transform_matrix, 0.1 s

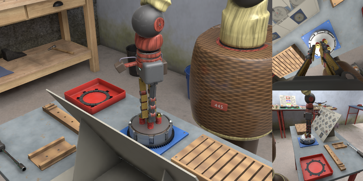R 494 -101 101, -1 0 -100, -62 -79 0, 16. Camera 1154 331 620, -71 -51 -49, -57 82 -3
matrix: 0.788 -0.616 -0.010 0.494 -0.616 -0.788 0.004 -0.101 -0.010 0.003 -1.000 0.101; gripper: 0.016

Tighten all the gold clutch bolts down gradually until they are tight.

matrix: 0.790 -0.613 -0.008 0.494 -0.613 -0.790 0.005 -0.101 -0.010 0.001 -1.000 0.097
